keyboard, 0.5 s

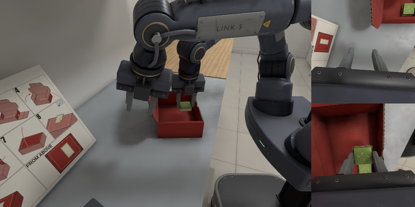R 105 394 633, 0 98 18, 100 0 1, 42. L -45 265 411, -18 94 30, 98 21 -5, 42. Base. Camera 468, -1 53 85, 100 2 0

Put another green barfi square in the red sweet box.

R> f42 s1 z15
